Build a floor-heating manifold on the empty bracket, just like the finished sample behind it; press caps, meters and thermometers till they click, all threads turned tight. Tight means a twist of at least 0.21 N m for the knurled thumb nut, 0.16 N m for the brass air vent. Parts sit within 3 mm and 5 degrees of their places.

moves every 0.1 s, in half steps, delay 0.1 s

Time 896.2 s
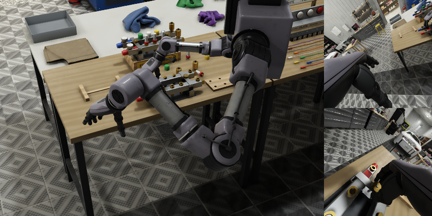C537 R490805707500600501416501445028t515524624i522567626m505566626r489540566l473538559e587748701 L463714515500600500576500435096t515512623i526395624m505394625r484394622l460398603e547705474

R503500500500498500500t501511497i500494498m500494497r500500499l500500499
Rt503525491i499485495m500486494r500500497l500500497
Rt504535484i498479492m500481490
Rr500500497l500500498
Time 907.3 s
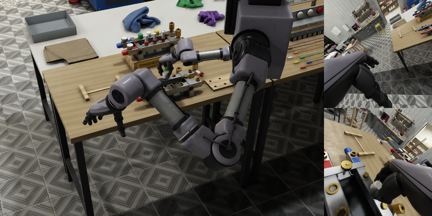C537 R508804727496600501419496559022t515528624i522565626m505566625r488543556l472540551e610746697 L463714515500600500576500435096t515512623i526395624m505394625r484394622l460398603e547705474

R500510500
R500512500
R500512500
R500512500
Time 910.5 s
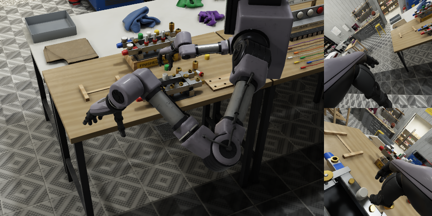C537 R509796736496600501435497576045t515517624i523577625m505577625r489540566l473538559e609742704 L463714515500600500576500435096t515512623i526395624m505394625r484394622l460398603e547705474

R502522586500564497500
R505530589500566497500
R504534585500566497500
R504538588499568499500
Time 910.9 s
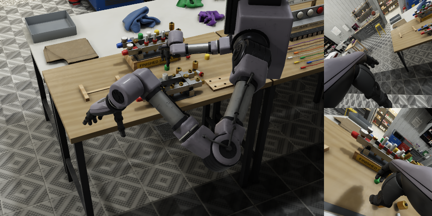C537 R509800754499600501477499597046t515516624i523577625m505577625r489540566l473538559e597744705 L463714515500600500576500435096t515512623i526395624m505394625r484394622l460398603e547705474

R504538585500564500500
R505536581501560499500
R502532569500552497500
R500522548500538497500
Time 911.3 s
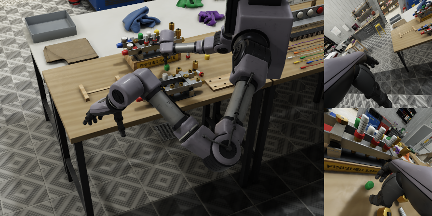C537 R510808772499600500522500598046t515516624i523577625m505577625r489540566l473538559e578744705 L463714515500600500576500435096t515512623i526395624m505394625r484394622l460398603e547705474

R500512525501520499500
R503508508
R501504501500502500500
hold
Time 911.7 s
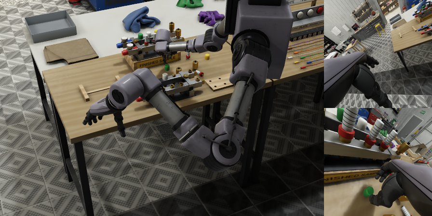C537 R510810777500600500535500594046t515516624i523577625m505577625r489540566l473538559e566741705 L463714515500600500576500435096t515512623i526395624m505394625r484394622l460398603e547705474

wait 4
R500500500500496500500
R500500500500490500500
R500502500500482500500
R500504500500474500500
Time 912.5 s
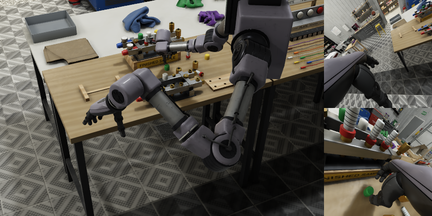C537 R510810777500600500532500595046t515516624i523577625m505577625r489540566l473538559e567742705 L463714515500600500576500435096t515512623i526395624m505394625r484394622l460398603e547705474

R500510500500472500500
R501520501501474499500t500502500i500499500m500499500
R500536500501484501500t500501500
R500548500501494501500t500506500i500498500m500498500
